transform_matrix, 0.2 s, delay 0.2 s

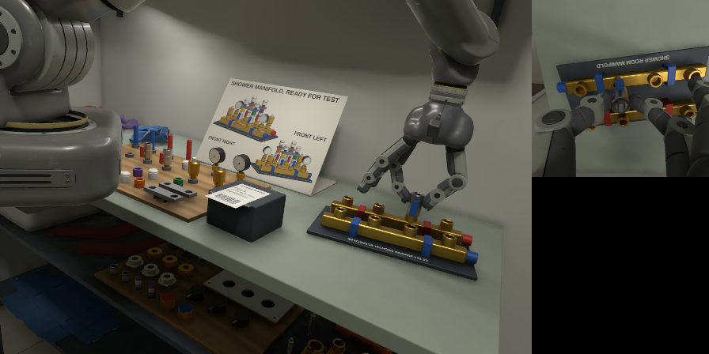R 694 -52 123, -3 1 -100, -61 79 3, 18, tips 0 -21 175, 30 96 176, 0 20 177, -30 96 176. Camera 172 -561 330, 36 88 -30, 93 -34 12
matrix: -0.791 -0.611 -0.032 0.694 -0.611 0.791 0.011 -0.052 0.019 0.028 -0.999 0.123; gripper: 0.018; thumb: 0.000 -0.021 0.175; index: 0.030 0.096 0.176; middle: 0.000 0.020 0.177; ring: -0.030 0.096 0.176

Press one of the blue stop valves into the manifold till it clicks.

matrix: -0.740 -0.672 -0.033 0.696 -0.672 0.740 0.008 -0.054 0.019 0.028 -0.999 0.114; gripper: 0.003; thumb: 0.000 -0.002 0.167; index: 0.030 0.095 0.176; middle: 0.000 -0.009 0.165; ring: -0.030 0.095 0.176
